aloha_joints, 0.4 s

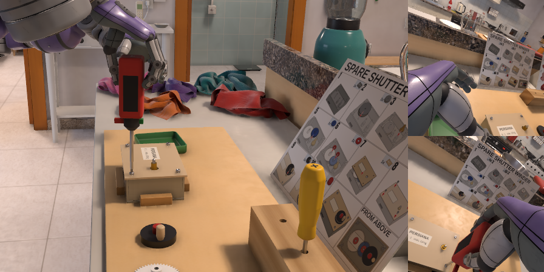R joints 141 31 -85 121 -104 99 -83, 462 -41 246, -2 1 -100, 99 -15 -3, 36, tips 15 20 124, 22 71 126, 4 71 125, -12 71 122. L joints 39 74 -1 114 109 -44 34, 493 231 198, 0 -84 -54, -100 0 -1, 85, tips 15 3 125, 21 -97 125, 4 -97 126, -13 -97 122. Torso joints 355. Base. Camera 414 -905 445, 19 92 -33, 98 -19 3
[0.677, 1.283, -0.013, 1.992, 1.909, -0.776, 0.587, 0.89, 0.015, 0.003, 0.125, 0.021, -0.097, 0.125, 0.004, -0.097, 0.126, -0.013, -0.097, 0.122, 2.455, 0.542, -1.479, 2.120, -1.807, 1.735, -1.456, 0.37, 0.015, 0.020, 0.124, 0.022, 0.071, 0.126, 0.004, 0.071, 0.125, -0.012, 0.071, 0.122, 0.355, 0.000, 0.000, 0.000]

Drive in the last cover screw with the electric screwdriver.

[0.681, 1.282, -0.016, 1.991, 1.909, -0.777, 0.588, 0.88, 0.015, 0.003, 0.125, 0.021, -0.097, 0.126, 0.004, -0.097, 0.125, -0.013, -0.098, 0.121, 2.448, 0.542, -1.486, 2.123, -1.812, 1.733, -1.454, 0.21, 0.018, 0.063, 0.107, 0.021, 0.046, 0.118, 0.005, 0.058, 0.121, -0.011, 0.065, 0.121, 0.354, 0.000, 0.000, 0.000]
